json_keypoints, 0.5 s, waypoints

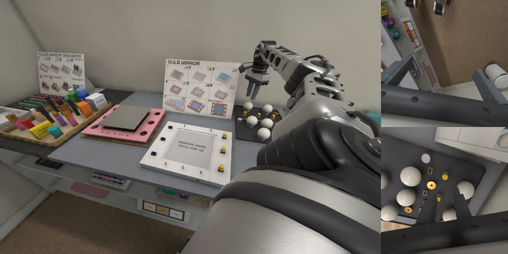R 282 -733 135, 0 0 -100, 86 -51 0, 28. L 292 199 396, 0 0 -100, 0 100 0, 110. Base. Head -48 39. Camera 98 -63 430, 52 -57 -63, -74 -68 0
{"right": {"points": [282.4, -733.2, 254.6, 261.3, -720.7, 134.7, 302.8, -745.5, 134.5]}, "left": {"points": [292.1, 199.2, 516.4, 292.2, 264.1, 396.4, 292.1, 134.1, 396.5]}, "base": [0.0, 0.0, 0.000], "head": [-0.830, 0.688]}

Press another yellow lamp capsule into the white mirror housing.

{"right": {"points": [283.2, -733.7, 200.1, 262.1, -721.2, 80.2, 303.6, -746.0, 80.1]}, "left": {"points": [291.6, 200.1, 516.7, 291.6, 265.1, 396.6, 291.5, 135.1, 396.7]}}
